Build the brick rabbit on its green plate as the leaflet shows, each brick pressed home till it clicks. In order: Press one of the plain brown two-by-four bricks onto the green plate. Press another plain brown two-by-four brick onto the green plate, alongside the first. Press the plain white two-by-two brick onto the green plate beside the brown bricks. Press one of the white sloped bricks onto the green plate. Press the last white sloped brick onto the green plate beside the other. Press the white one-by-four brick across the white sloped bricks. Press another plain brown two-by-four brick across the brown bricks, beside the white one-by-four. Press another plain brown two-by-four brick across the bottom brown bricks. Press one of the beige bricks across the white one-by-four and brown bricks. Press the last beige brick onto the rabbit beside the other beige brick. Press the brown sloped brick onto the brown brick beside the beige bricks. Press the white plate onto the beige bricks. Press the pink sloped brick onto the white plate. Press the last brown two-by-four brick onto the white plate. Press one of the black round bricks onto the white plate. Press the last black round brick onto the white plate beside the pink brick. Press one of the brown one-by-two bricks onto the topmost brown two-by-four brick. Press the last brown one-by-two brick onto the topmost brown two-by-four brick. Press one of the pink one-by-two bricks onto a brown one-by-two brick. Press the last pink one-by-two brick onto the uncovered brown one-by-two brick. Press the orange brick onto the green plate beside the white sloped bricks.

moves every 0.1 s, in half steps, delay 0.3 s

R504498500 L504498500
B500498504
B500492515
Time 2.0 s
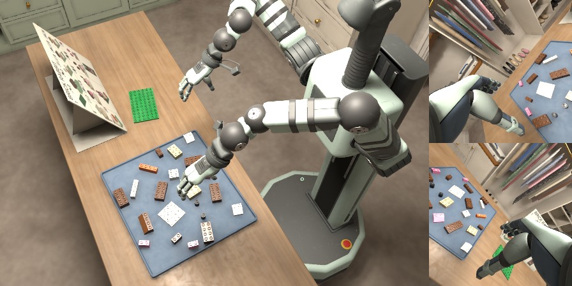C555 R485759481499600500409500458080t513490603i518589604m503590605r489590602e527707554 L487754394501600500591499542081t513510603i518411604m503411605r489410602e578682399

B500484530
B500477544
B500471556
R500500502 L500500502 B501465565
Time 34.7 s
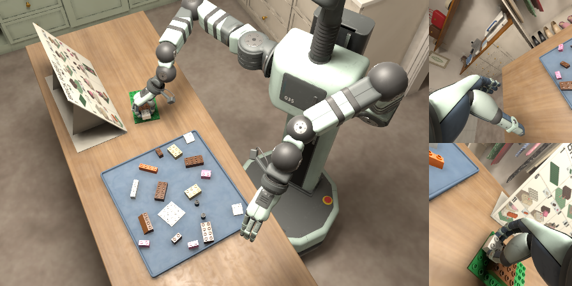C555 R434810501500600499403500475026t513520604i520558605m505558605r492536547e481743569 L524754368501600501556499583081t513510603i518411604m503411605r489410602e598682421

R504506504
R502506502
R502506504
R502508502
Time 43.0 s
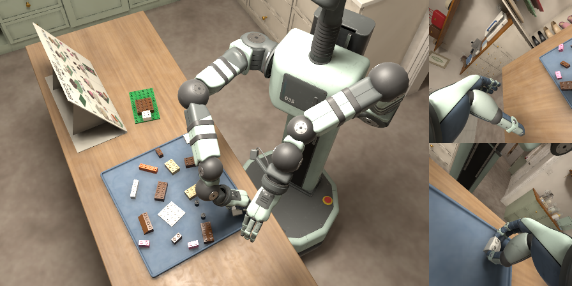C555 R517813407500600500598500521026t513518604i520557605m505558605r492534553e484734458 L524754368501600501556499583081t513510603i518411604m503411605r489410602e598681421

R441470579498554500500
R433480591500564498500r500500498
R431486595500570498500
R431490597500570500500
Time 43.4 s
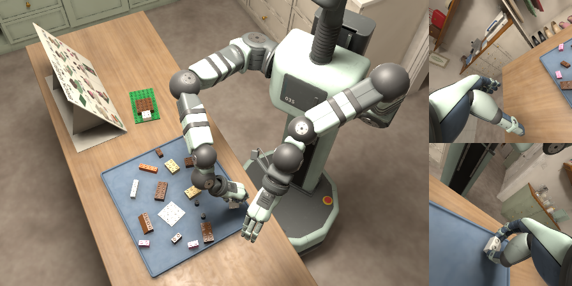C555 R513806412500600500600500508026t513519604i520557605m506558605r492534551e474732468 L524754368500600501556499583081t513510603i518411604m503411605r489410602e598681421

R431490595500570500500r500501498
R431492595502570500500
R431494595502570500500
R431494595502570500500
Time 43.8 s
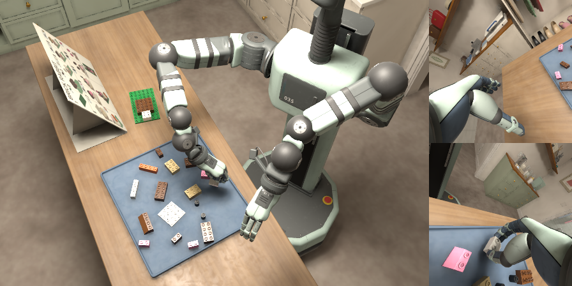C555 R498803431500600499592500460026t513519604i520557605m506558605r492534549e459735502 L524754369501600501556499583081t513510603i518411604m503411605r489410602e598681421

R431494595502570500500m499489496r500501499
R429494593500570500500
R429494593500570500500
R431494595502570500500e567532599
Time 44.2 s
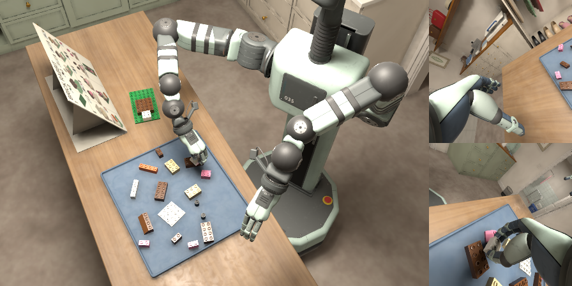C555 R483802451500600500560500420026t513519604i520557605m506558605r492535548e460740535 L524753369501600501556499583081t513510603i518411604m503411605r489410602e598681421

R431494595502570502500
R431494595502568502500
R429494593500568502500
R429494593502570500500
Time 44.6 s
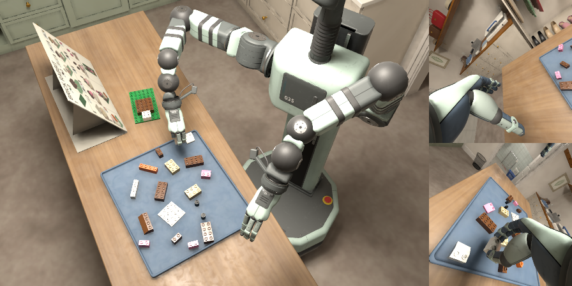C555 R467801470501600499514499401026t513519604i520557605m505558605r492536547e473748560 L524753369501600501556499583081t513510603i518411604m503411605r489410602e598682421

R429496593502570500500
R429496593502570502500
R429498595500570502500
R431502595500570500500
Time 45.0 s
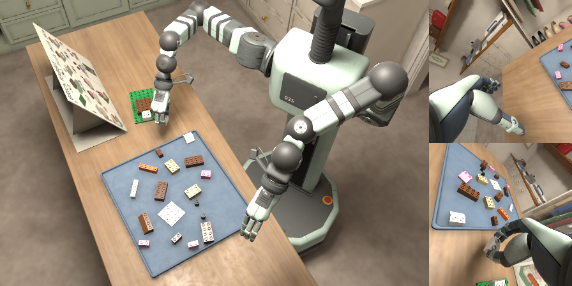C555 R452800490501600500464500407026t513519604i520557605m505558605r492536547e487753573 L524753369501600501556499583081t513510603i518411604m503411605r489410602e598682421

R435508589502568502500
R439514583502562502500
R451526567502550502500
R467534548500538500500
